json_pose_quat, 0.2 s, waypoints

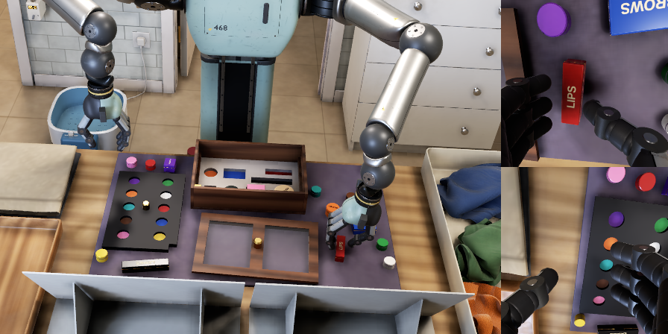R 414 -332 177, 1 1 -100, -17 98 1, 50, tips 0 -35 145, 23 33 146, 0 33 146, -23 33 146. L 614 277 53, -3 -13 -99, 14 98 -13, 29, tips 0 8 144, 23 -39 146, 0 -39 146, -23 -39 146. Base. Camera 1822 -46 1314, -76 4 -65, 1 100 6
{"right": {"position": [0.414, -0.332, 0.177], "rotation": [0.003, -0.087, 0.996, 0.004], "gripper": 0.050, "thumb": [0.000, -0.035, 0.145], "index": [0.023, 0.033, 0.146], "middle": [0.000, 0.033, 0.146], "ring": [-0.023, 0.033, 0.146]}, "left": {"position": [0.614, 0.277, 0.053], "rotation": [0.012, -0.070, -0.995, 0.065], "gripper": 0.029, "thumb": [0.000, 0.008, 0.144], "index": [0.023, -0.039, 0.146], "middle": [0.000, -0.039, 0.146], "ring": [-0.023, -0.039, 0.146]}, "base": [0.000, 0.000, 0.000]}

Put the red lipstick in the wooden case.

{"left": {"position": [0.614, 0.277, 0.051], "gripper": 0.028, "thumb": [0.000, 0.006, 0.144], "index": [0.023, -0.040, 0.146]}}
